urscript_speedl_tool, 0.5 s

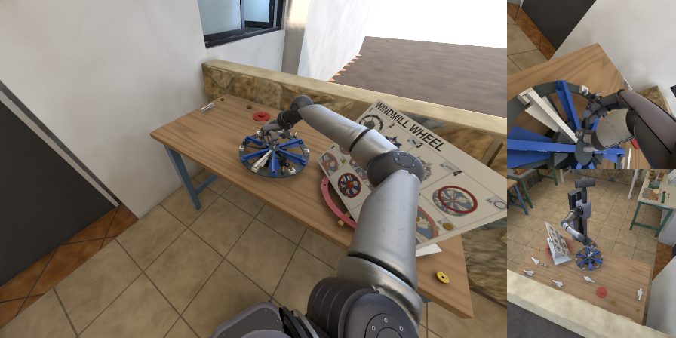R 58 414 542, -1 100 2, -82 -2 58, 17, tips 13 25 104, 20 54 105, 5 55 106, -8 34 55. Base. Head -26 46. Camera 537, 0 72 70, 100 0 0

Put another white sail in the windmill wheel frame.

speedl(in_tool([-0.001, 0.001, -0.005, 0.00, 0.00, 0.00]), a=5)
rq_move(204)
set_thumb([0.000, 0.000, 0.000])
set_index([0.000, 0.000, 0.000])
set_middle([0.000, -0.003, 0.000])
set_ring([0.000, 0.000, 0.000])
set_base([0.001, 0.000, 0.000])
set_head([0.00, 0.00])
